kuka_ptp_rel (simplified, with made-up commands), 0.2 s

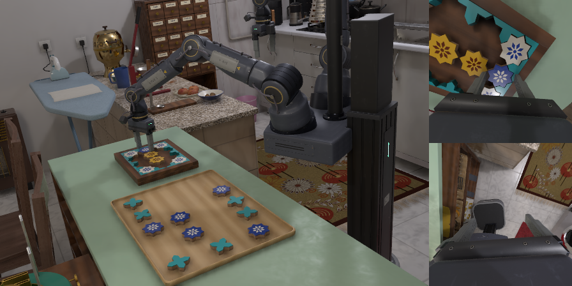R joints -4 9 11 102 -22 76 21, 397 -203 317, 0 0 -100, 0 -100 0, 110. L joints 1 67 -38 53 17 60 66, 622 360 42, 0 0 -100, 100 -1 0, 63. Torso joints 531. Base. Camera -731 1443 694, 62 -69 -36, -77 -63 -11

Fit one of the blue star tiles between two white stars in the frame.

L: PTP_REL {A1 -0.94, A2 -2.20, A3 -0.32, A4 1.83, A5 -0.44, A6 0.54, A7 -0.25}
L: GRIP(66.6)
